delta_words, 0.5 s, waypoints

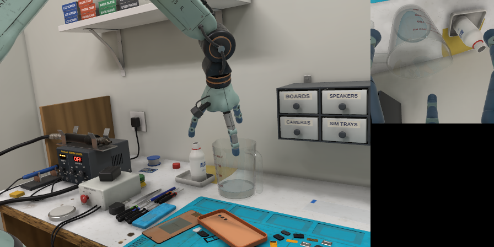R 81 188 845, 3 92 39, -29 -37 88, 142, tips 0 -81 147, 70 41 147, -71 41 147. Camera 1147, -2 18 98, 100 9 0

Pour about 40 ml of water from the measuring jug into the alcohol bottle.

R right 12 up 2 tipnear 3 ccw 18 tipright 10t500499500i500500500m500500500
